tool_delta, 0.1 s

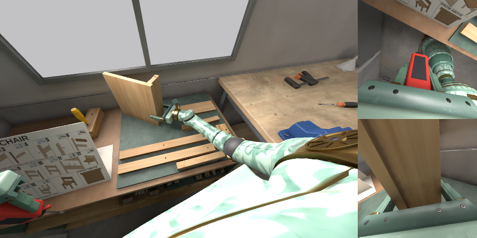R -135 530 502, -91 17 38, 39 0 92, 95. L -406 388 11, 13 96 -25, 90 -1 45, 42. Base. Head -27 50. Camera 625, 0 77 64, 100 0 0

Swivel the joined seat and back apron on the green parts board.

R500501501500500500460 L500500499500500500490
